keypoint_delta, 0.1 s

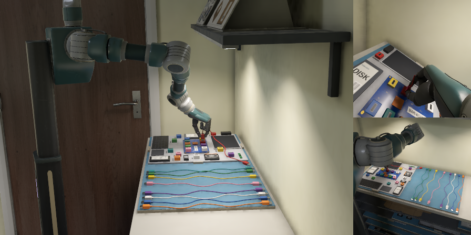R 103 523 1884, 3 99 10, 100 -4 6, 4, tips 16 34 124, 16 60 125, 6 45 63, -10 43 56, -21 42 51. Camera 593, -1 23 97, 100 3 0

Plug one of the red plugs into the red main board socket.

R500501501504500496495501496t501514496i502486495m500500500r500499500l500500500
